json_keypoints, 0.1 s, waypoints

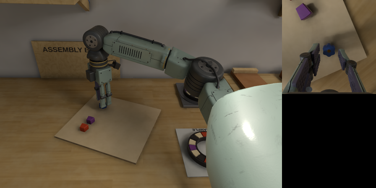R 721 371 51, 0 0 -100, 80 60 -1, 40. Base. Camera 44 261 543, 82 -5 -57, -4 -100 3
{"arm": {"points": [721.6, 370.9, 171.2, 696.8, 352.6, 51.3, 745.4, 388.6, 51.0]}, "base": [0.0, 0.0, 0.000]}

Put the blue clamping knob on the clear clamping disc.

{"arm": {"points": [721.5, 370.0, 153.4, 696.8, 351.6, 33.6, 745.3, 387.6, 33.3]}, "base": [-0.1, 0.3, 0.001]}
